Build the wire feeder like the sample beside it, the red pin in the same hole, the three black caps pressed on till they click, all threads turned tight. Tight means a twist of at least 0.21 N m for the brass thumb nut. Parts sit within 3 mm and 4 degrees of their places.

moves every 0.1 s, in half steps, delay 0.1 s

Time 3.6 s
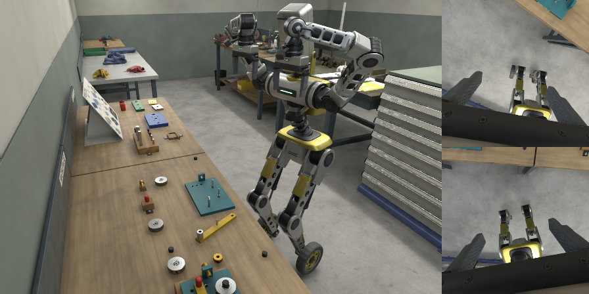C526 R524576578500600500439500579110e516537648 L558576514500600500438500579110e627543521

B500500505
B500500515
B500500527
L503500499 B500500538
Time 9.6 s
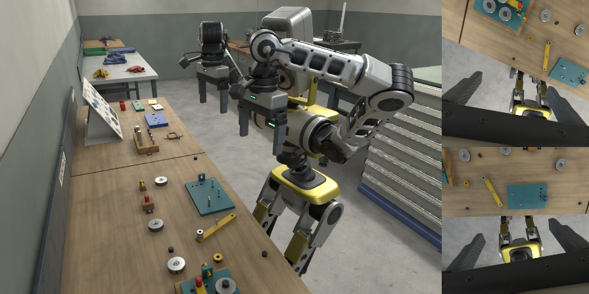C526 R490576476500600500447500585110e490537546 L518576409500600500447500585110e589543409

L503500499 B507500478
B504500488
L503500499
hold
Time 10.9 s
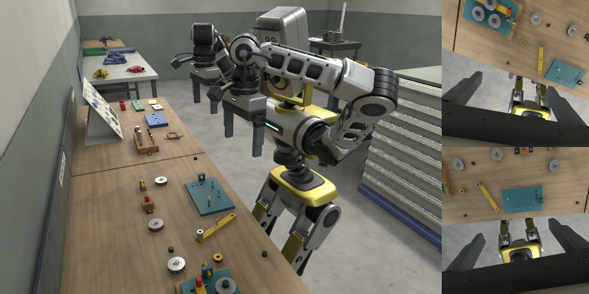C526 R484580479500600500452500588083e487539550 L509581412500600500450500587080e577547402

R440580503500500500462 L473598531500490500468e474536470
R436584502 L471602535500490500500e472524484
R436584502 L471602535500490500500e469516492
R436584502 L472602533500490500500e463514496
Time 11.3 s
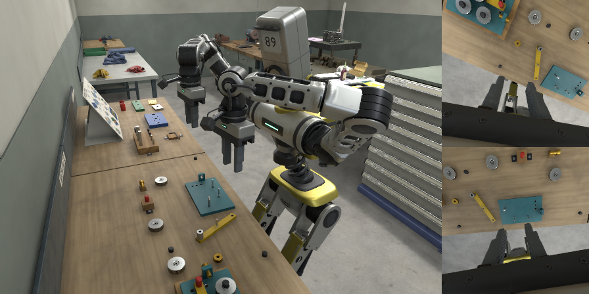C526 R471597480500600500452500588032e479545551 L503602419500600500444500583038e571553397

R437584500 L470602532502488501500e458514499
R439584500 L470602532502488501500e453516501
R438584502 L472602533500490500500e447518505
R436584502 L472602533500490500500e443524506
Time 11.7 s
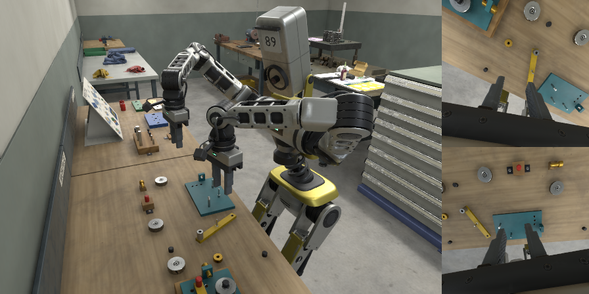C526 R458615480500600500452500588032e471553550 L497624426500600500437500578038e560556398

R436584502 L472600533499490502500e439540498
R436584502 L472600533499490502500e437546500
R436584502e463562490 L472600533500490500500e435542510
R436584502e464568488 L473592531500490500500
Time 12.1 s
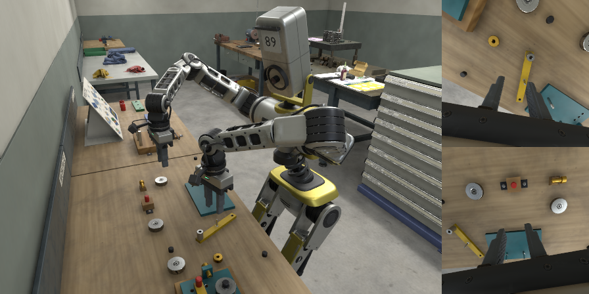C526 R446631480500600500452500588032e466560547 L492643432500600500432501574038e550563398

R439582500 L480570523502492501500e457538509
R445574500e477558482 L487546514501496503500e476538496
R460556501e480554491 L494522506499498502500e489526494
R472536501
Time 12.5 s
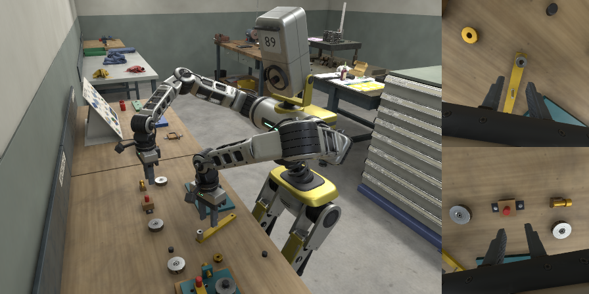C526 R432650480500600500452500588032e459577544 L487659437500600500428500570038e540572400

R487516500
R496504499
hold
hold
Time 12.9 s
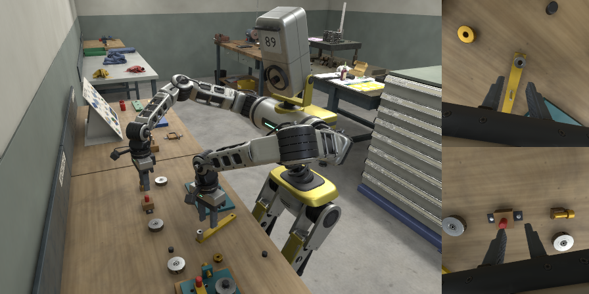C526 R429653480500600500452500588032e458579543 L487659437500600500428500570038e539572400

L500512500
L500526500
L500540500
L500546500
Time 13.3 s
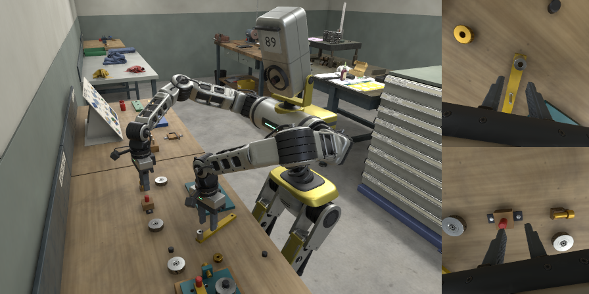C526 R429653480500600500452500588032e458579543 L487662437500600500428500570038e539573400

L500540500
L502528501
L500514500
hold
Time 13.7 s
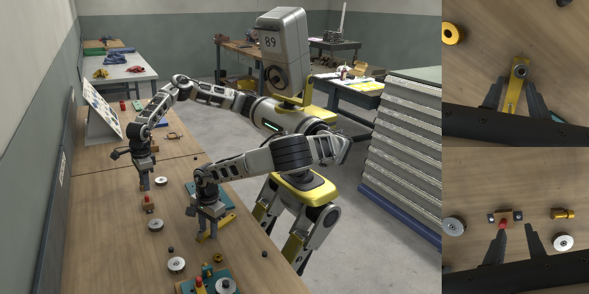C526 R429653480500600500452500588032e458579543 L487670438500600500428500570038e536578400

hold
hold
L500498500500498500462
hold
hold
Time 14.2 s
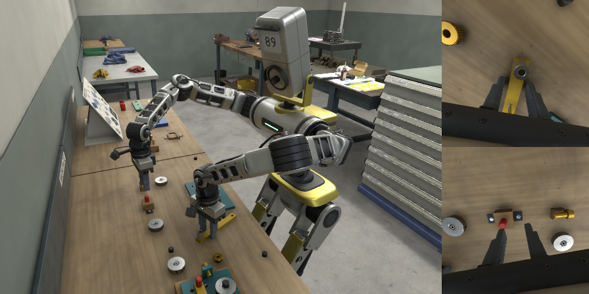C526 R429653480500600500452500588032e458579543 L487670437500600500428500569021e536578400

hold
L500492500
L500476500
L499450504502498501500
L499422510502494501500
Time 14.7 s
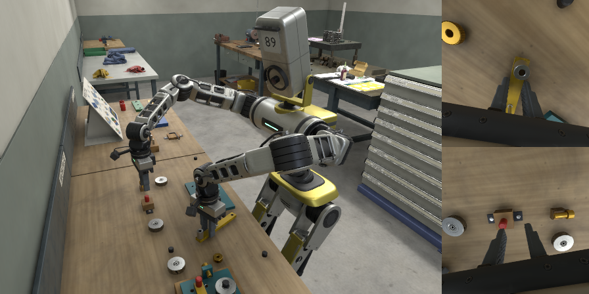C526 R429653480500600500452500588032e458579543 L487668437500600499428500569021e537577400

L499418527500478500500
L496436556501456498500
L495464578501438498500
L493486590500430500500e458470562
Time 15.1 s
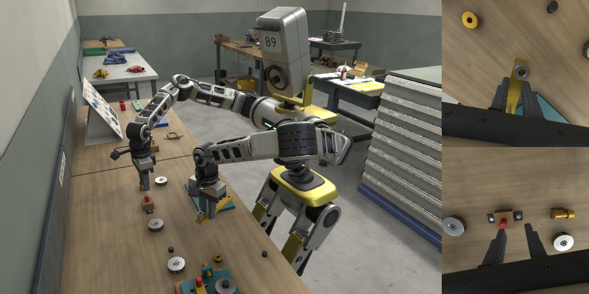C526 R429653480500600500452500588032e458579543 L486653446500600500414500551021e536568405

L492496592500428500500e455472569
L492498592500426500500e458476574
L493498590502426501500e464480574
L493498589502428501500
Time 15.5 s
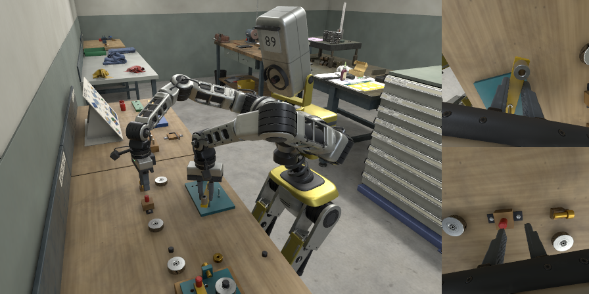C526 R429653480500600500452500588032e458579543 L485652463500600499400500507021e529564417

L495502570502444501500
L498512544502466501500
L500514519502484501500
hold
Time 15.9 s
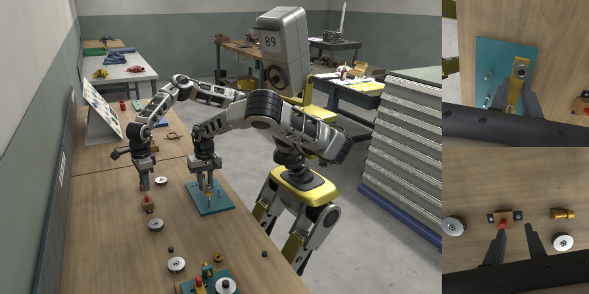C526 R429653480500600500452500588032e458579543 L484654478500600500406500465021e523562430

L500500500500498500500
hold
hold
L500500500
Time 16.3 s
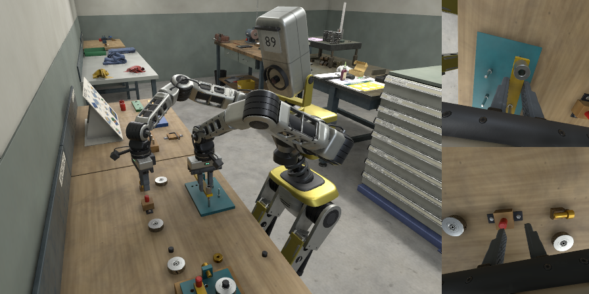C526 R429653480500600500452500588032e458579543 L484654478500600500407500464021e523562430

L500504500502500501500
L500508500
L501510498
L500508500
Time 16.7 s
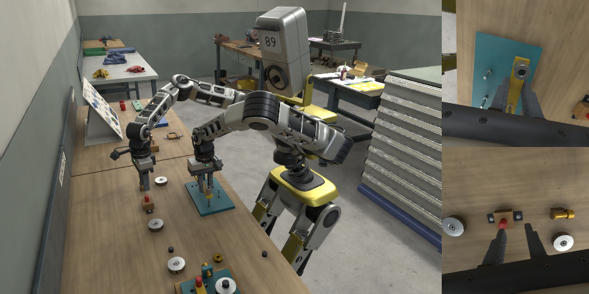C526 R429653480500600500452500588032e458579543 L484656478500600500407500464021e523563430

L500508500
L500510500
L500510500
L500510500
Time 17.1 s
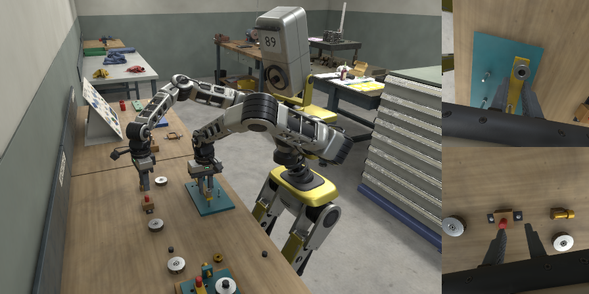C526 R429653480500600500452500588032e458579543 L484658478500600500407500464021e522564430

L500510500
L500510500
L500510500
L500510500
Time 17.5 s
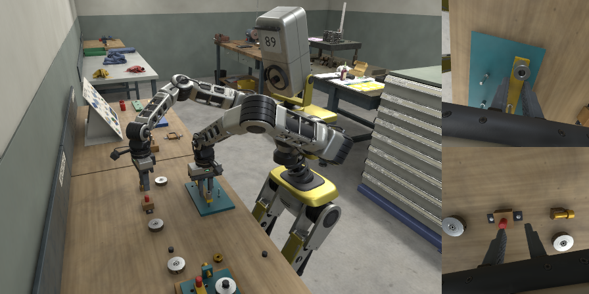C526 R429653480500600500452500588032e458579543 L484661478500600500407500464021e521566431

L500508500
L500508500
L500510500
L500510500
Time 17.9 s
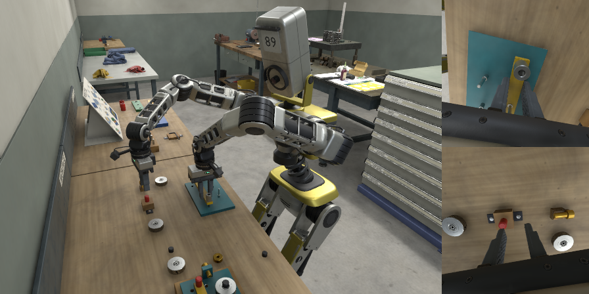C526 R429653480500600500452500588032e458579543 L484663478500600500407500464021e520567431

L500510500
L500508500
L500510500
L500510500
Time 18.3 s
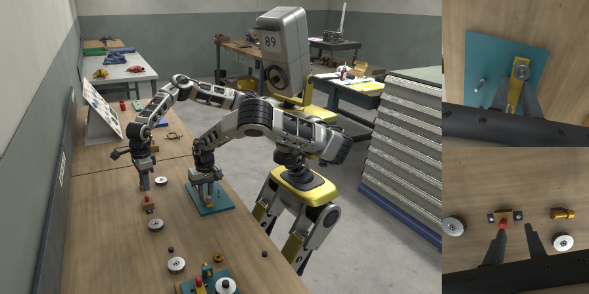C526 R429653480500600500452500588032e458579543 L484665478500600500407500464021e519568431

L500508500e497500508
L500506500
hold
hold
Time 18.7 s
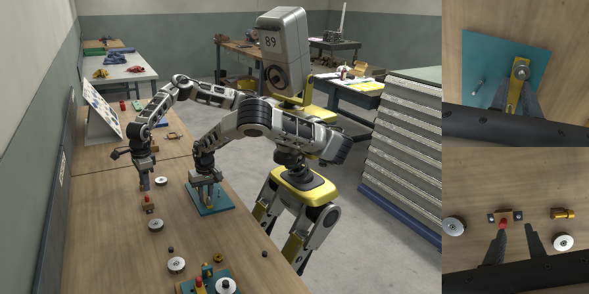C526 R429653480500600500452500588032e458579543 L484667478500600501407500464021e519568432

L500498500500500500500
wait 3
R500500500 L500500500500500500510
L500500500500500500508
hold
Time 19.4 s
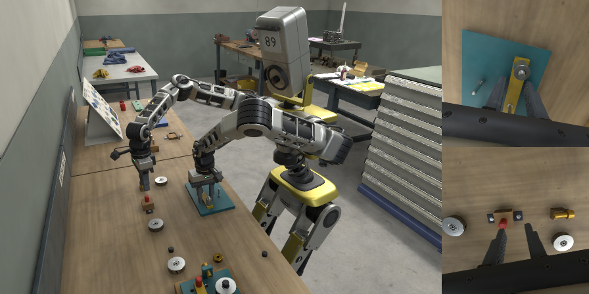C526 R429653480500600500452500588032e458579543 L483667478500600501407500464031e519568432

R503502491 L500488500
R507504479 L501472498498500499500
R510506472 L500444494
R507506473 L499422485500504500534
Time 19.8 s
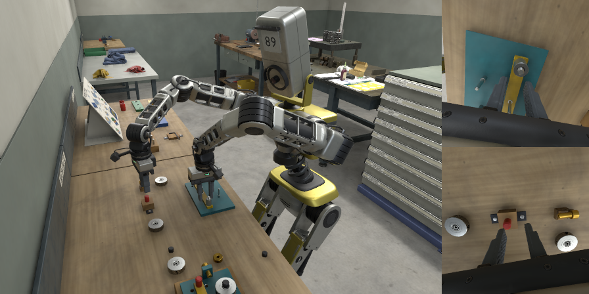C526 R430654476500600500452500588032e458580540 L484661478500600500407500464029e521565431

R504504482 L489434456500510500500
L481466426500514500500
L475494405500518500500e524512441
L475512394500522500500e522520442
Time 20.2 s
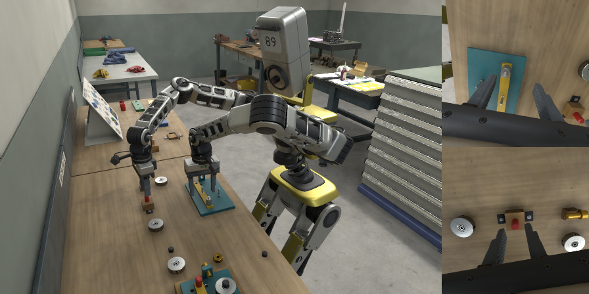C526 R431654474500600500452500588032e459580538 L481652467500600500404500471063e526563423

R500500500 L473518392500522500500
L471520391500522500500
L472520389498522499500
L472518389498524499500
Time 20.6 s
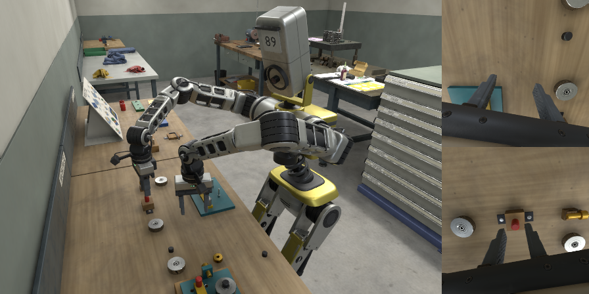C526 R431654474500600500452500588032e459580538 L475655444500600501401500487063e531569411

L471518391500524500500e517548457
L471518391500522500500e515550461
L473518392498522499500
L474518396497522501500
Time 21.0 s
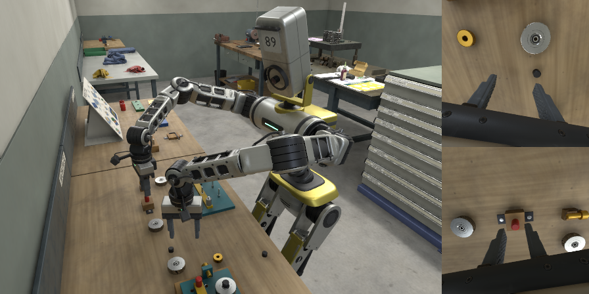C526 R431654474500600500452500588032e459580538 L470659420500600501400500504063e534578401

L479516419499518502500
L485510444500512500500
L493504472
L497500490
